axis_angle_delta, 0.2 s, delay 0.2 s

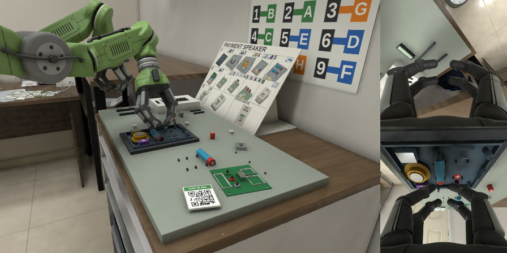R 460 -67 938, 3 -53 -85, 100 6 0, 24, tips 18 -22 146, 18 18 146, -18 15 146, -18 -12 146. L 386 236 965, 13 14 -98, -75 67 0, 20, tips 18 18 131, 18 -18 131, -18 -18 130, -18 18 131. Base. Camera 272 -703 1184, 37 85 -36, 92 -40 1

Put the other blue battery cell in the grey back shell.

right position: 3.6 -8.6 1.2; rotation: 0.89 -0.10 -0.44 1.2; gripper: 2.4; thumb: 0.0 0.2 0.1; index: 0.0 0.2 0.1; middle: 0.0 0.6 0.0; ring: 0.0 -0.8 0.1
left position: 0.0 0.0 0.0; rotation: 0.99 -0.09 0.13 0.1; thumb: 0.0 0.0 0.0; index: 0.0 -0.1 0.0; ring: 0.0 0.0 0.0
base: 0.0 0.0 0.0
